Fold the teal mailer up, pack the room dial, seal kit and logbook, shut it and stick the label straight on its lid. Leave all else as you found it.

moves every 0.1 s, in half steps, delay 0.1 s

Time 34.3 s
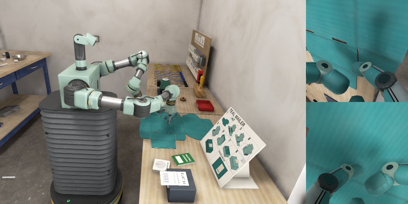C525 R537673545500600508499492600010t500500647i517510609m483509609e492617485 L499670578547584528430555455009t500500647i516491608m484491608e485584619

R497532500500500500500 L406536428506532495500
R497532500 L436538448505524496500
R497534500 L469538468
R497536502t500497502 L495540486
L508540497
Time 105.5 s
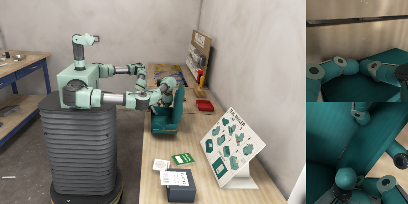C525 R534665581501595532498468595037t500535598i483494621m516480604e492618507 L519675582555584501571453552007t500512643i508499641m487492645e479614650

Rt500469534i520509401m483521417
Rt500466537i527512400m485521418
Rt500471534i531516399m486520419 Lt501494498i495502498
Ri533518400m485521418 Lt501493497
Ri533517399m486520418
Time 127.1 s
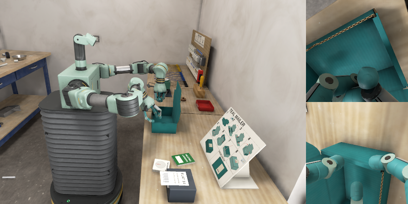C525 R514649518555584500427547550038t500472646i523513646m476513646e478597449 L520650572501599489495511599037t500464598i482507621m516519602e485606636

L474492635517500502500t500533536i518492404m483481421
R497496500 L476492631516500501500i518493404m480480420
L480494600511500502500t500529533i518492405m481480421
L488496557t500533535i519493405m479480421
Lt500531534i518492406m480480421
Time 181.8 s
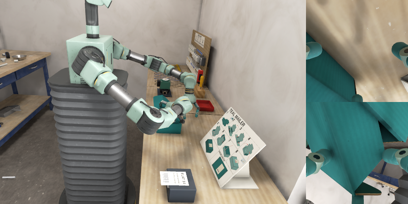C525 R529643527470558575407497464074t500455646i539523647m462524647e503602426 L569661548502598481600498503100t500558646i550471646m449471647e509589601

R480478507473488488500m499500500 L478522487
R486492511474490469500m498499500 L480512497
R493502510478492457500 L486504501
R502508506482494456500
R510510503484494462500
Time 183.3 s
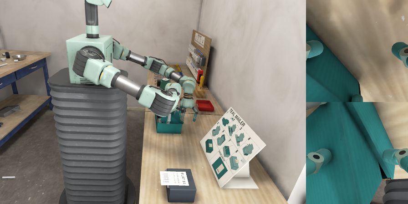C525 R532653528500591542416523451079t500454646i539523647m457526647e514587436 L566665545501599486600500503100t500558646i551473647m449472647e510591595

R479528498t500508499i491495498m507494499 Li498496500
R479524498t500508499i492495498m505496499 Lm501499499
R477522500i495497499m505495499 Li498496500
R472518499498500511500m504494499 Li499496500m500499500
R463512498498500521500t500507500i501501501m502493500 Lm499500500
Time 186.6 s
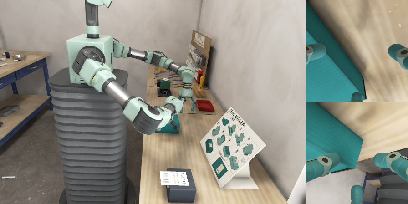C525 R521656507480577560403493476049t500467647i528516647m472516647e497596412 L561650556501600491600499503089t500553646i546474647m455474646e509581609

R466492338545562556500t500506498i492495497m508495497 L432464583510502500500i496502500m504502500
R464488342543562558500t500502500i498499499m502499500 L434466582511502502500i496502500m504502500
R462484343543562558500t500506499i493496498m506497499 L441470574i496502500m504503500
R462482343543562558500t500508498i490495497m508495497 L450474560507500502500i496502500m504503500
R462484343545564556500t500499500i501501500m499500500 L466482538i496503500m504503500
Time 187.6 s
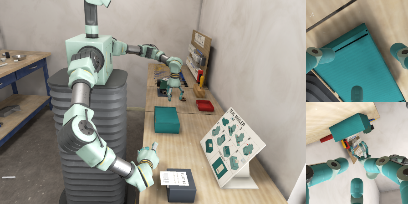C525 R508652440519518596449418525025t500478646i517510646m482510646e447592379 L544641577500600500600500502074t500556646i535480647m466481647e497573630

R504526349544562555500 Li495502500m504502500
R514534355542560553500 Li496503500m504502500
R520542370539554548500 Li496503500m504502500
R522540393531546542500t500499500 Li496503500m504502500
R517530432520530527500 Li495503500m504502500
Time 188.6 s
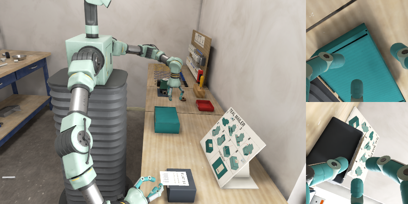C525 R514661398566505575507400501027t500478647i519511647m481511647e442603384 L544641577500600500600500502056t500556646i522487647m477487646e497573630

Li495503500m504502500
Lm504502500
R499496506 L499498506i495503500m504502500
Li495503500m504502500
Li495503500m504502500
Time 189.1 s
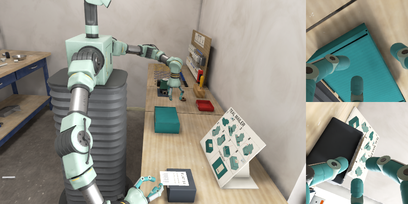C525 R514661398566505575507400501027t500478647i519511647m481511647e442603384 L544641577500600500600500502047t500556646i516491647m483490647e497573630

R498496501500500500500 Li495503500m504503500
Li495503500m504503500
Li495503500m504503500
Li495503499m505502500
Li495503499m505502500
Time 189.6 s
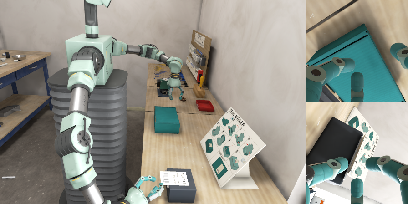C525 R514661398566505575507400500027t500478647i519511647m481511647e443603384 L544641578500600500600500502037t500556646i510495647m488494647e497573630

Li495503500m505502500
Li497502500m505503500
Lt500497500i499500499m502501499
Lt500493500i494503496m507504496
Lt500494500i498500499m504502499
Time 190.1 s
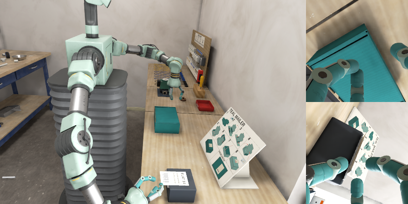C525 R514661398566505575507400500027t500478647i519511647m481511647e443603384 L544641578500600500600500502031t500556646i506498647m492496648e497573630

Lt500495500
Lt500495500i498499500
Lt500495500
Lt500495500
Lt500495500
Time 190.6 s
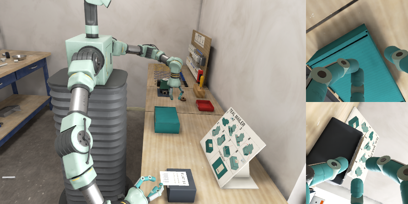C525 R514661398566505575507400500027t500478647i519511647m481511647e443603384 L544641578500600500600500502024t500547646i507498647m494497648e497573630

Lt500495500
Lt500495500
Lt500495500
Lt500495500
Lt500495500
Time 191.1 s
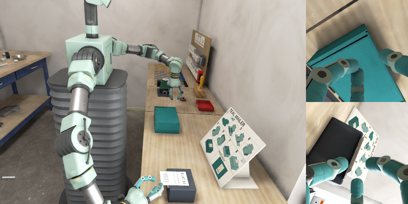C525 R514661398566505575507400500027t500478647i519511647m481511647e443603384 L544641578500600500600500502020t500540646i507498647m494497648e497573630

Lt500495500
Lt500495500
Lt500495500
Lt500495500
Lt500495500
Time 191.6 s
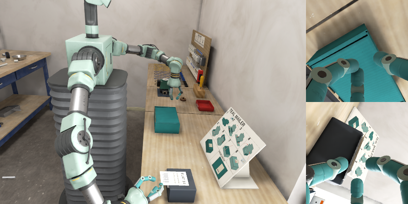C525 R514661398566505575507400500027t500478647i519511647m481511647e443603384 L544641578500600500600500502015t500532646i507498647m494497648e497573630

Lt500495500
Lt500495500
Lt500495500
Lt500495500
Lt500495500
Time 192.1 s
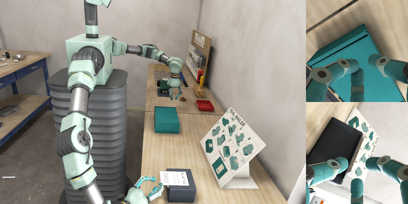C525 R514661398566505575507400500027t500478647i519511647m481511647e443603384 L544641578500600500600500502010t500525646i507498647m494497648e497573630

Lt500495500
Lt500495500
Lt500495500
Lt500495500
Lt500495500
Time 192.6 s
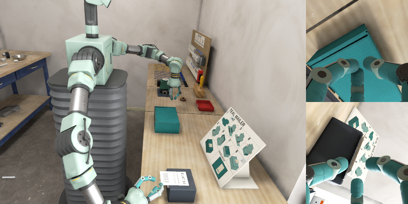C525 R514661398566505575507400500027t500478647i519511647m481511647e443603384 L544641578500600500600500502005t500517646i507498647m494497648e497573630

R498496504t500503500i498499500m502499500 Lt500495500
R509498516t500503499i496498498m504498498e513496500 Lt500495500
R523498530t500502500i498499500m502499500e514496499 Lt500495500
R533498540t500501499i498499499m502499499 Lt500495500
R534498542t500506498i493496497m507496497 L498498501t500494500
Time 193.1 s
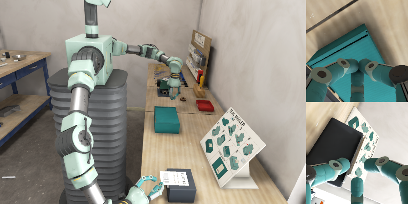C525 R515661400566505575507400500022t500481646i516510646m484509646e444602384 L544641578500600500600500502000t500510647i507498647m494497648e497573630

R526498535t500504500i497498500m503498500 Lt500498499i495501498m505503497
R519498526 Lt500496497i492504496m508504495
R509498516t500502501i500500502m501500502 Lt500496497m507505496
Rt500503501i498499501m502499501 Lm507504496
Rt500504501i497498501m503498501 Lt500495498
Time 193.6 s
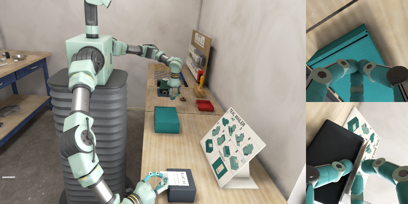C525 R521662407566505575507400500014t500485646i513508646m487508646e445602384 L544641578500600500600500502000t500509647i506497648m494497648e497573630

Rt500504500i496498500m504497500
Rt500505500i496497500m504497500
Rt500505500i495497500m505497500 Li493503496
Rt500505500m505497500 Lm506504496
Ri499499499m504497499 Lt500496498i494503496
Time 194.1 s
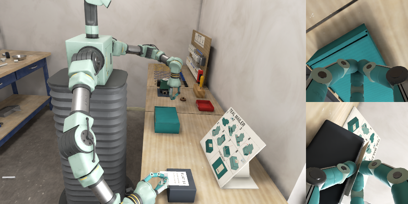C525 R521662407566505575507400500004t500491647i509505647m491506648e445602384 L544641578500600500600500502000t500508647i506497648m494497648e497573630

Rt500507496i492495494m508494494
Rt500512492i485490489m515489488
Rt500516489i480487485m519487484 Li494503497
Ri482488487m517487486
Ri481489487m518488486
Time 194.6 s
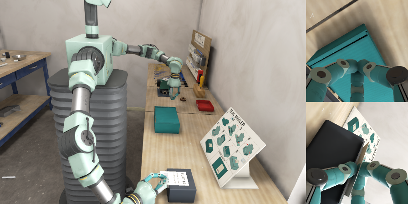C525 R521662407566505575507400500000t500492646i506504646m495505646e445602384 L544641578500600500600500502000t500508647i506497647m494497647e497573630

Re492510506
Re486516508
Rt500515491e482520509 Lm505504497
Re482520509
Re482520509 Li495503497
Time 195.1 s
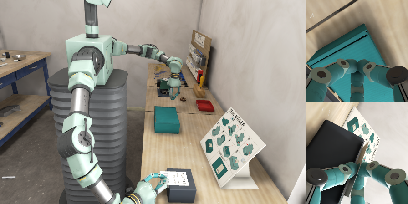C525 R521662407566505575507400500000t500493646i506504645m495504646e443604385 L544641578500600500600500502000t500508647i506497647m494497648e497573630

hold
R498488501e485508504
R497476500
R498456501
R497436502
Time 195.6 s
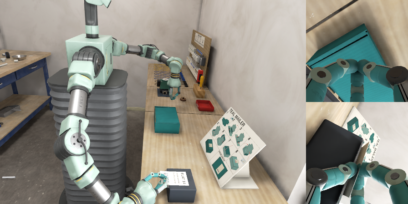C525 R521661407566505575507400500000t500493646i506504645m495504646e439606385 L544641578500600500600500502000t500508647i506497647m494497648e497573630

R498436537500500500500
R498450584501500502500
R499466626
R499472646500502503500
R499474648500502503500
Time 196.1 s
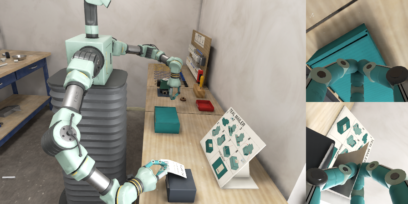C525 R521651417566505575508400500000t500493646i506504645m495504646e434596380 L544641578500600500600500502000t500508647i506497647m494497648e497573630

R497476650
R498478647500500503500
R498480644500500503500 Lt500497498
R499482638498500504500
R499484636 Lm504504497
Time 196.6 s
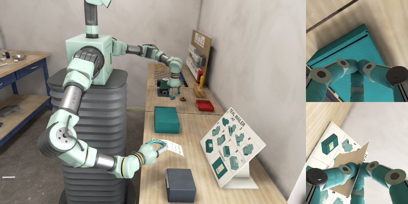C525 R522646448567506574510400500000t500493646i506504645m495504646e431600382 L544641578500600500600500502000t500509647i506497647m494497648e497573630

R498488631500500503500
R498492627501500504500 Lt500496498
R498494621
R499496618500500503500 Li496503497
R499498616500500503500
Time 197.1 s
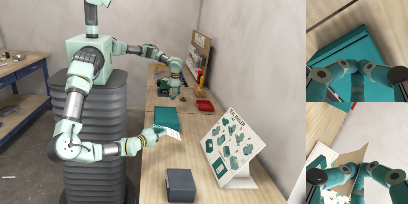C525 R522645476567508574512401500000t500493646i506504645m495504646e431615391 L544641578500600500600500502000t500509647i506498647m494497647e497573630

R499498616
R499500616500500503500 Lm504503497
R499498616500500503500
R498500614
R498498614500500503500
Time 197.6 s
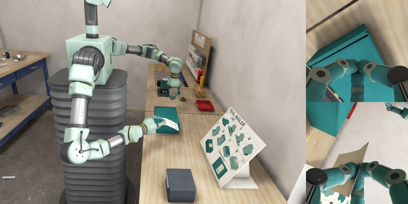C525 R523645500567509573514401500000t500493646i506504645m495504646e434631407 L544641578500600500600500502000t500509647i507498647m494497647e497573630

R498498614
R498498614500500503500
R498500614
R498500614500502503500
R498500614500502503500
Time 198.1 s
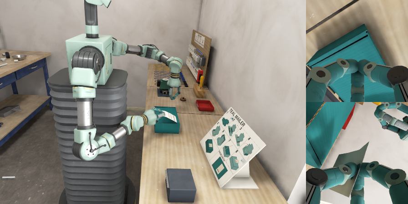C525 R523645525567511573516401500000t500493646i506504645m495504646e436643429 L544641578500600500600500502000t500509647i507498647m493497647e497573630

R500498613 Lm505503497
R499498586500500503500e517516582 Lt500497498
R499496548 Li496502497
R499498516
hold
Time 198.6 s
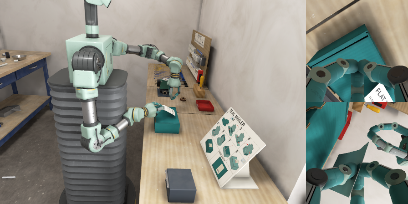C525 R523645545568512573517401500000t500493646i506504645m495504646e437649450 L544641578500600499600500502000t500509646i507498647m494497647e497573630

hold
hold
hold
hold
R496498495
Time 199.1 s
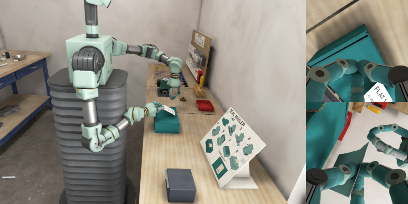C525 R523645546567512573518402500000t500493646i506504645m495504646e438649450 L544641578500600500600500502000t500509646i507498646m494497647e497573630

R497498492
hold
hold
hold
hold
R507510500500498507500 L497506460t500496499
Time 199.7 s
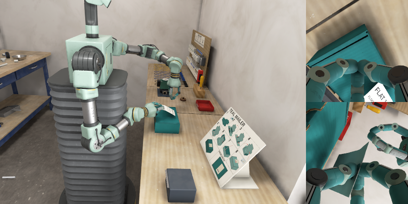C525 R523646545567512573518402500000t500493646i506504645m495504646e438649449 L544641578500600500600500502000t500509646i507498646m494497647e497573630

R513524500500498517500 L497516420
R514528499499498536500 L499524386
R508526497500500550500 L499528378
R502518496499500558500 L498532384502500499500
R499512498499500556500 L495538396
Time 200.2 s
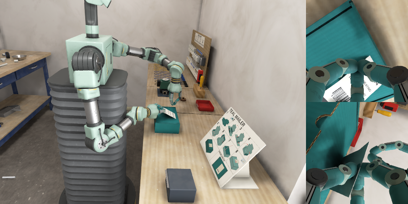C525 R525651545563526573538407500000t500493646i506504645m495504646e442648449 L544646560500600500600500502000t500508647i507497646m494497647e504577620

R497506500498500541500 L493548420
L491554444
L492550469
L494540485
L496530495
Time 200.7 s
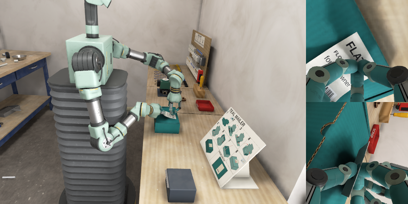C525 R525653545556540573558418501000t500493646i506504645m495504646e448648450 L543656547500600500600500501000t500508647i507497646m494497647e508585607

L497524500
L497522500
Rt500512494i486492491m514491491 L497528500t500493497i490506495m509506495
Rt500504498i495497497m505497497 L497528500t500489494i485509491m514510491
R497496500t500499500i501500500m499500500 Li484509491m514510491
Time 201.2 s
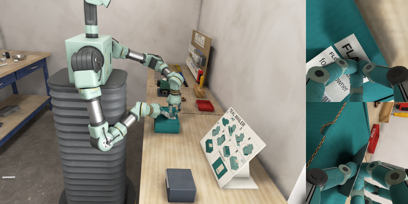C525 R525653545556540573557418501000t500492646i506504645m494504646e448648450 L543659546501600500600499502000t500507646i507497646m495496646e508587606

R496496501t500498500i502501500m498501500 Lm514510491
R491496502t500497500i503502500m498502500
R486496501t500496499i503502499m497502499 Lt500490495
R483496500t500496499i504502500m496502500 Li484509491m515510491
R478494501t500497499i504502501m496502501
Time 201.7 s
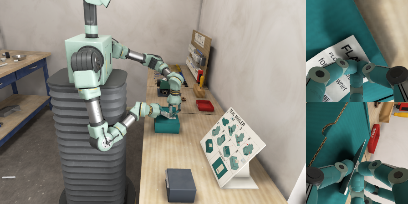C525 R524653545556540572557418501007t500486647i509506645m491506646e448648450 L543659546501600500600499502000t500507645i506497646m495496646e508587606

R474494502 Li483509491
R471494502t500500498i502501501m498501500
R467494502t500502498
R464492502m499500500
R464492502t500503498 Lt500490495
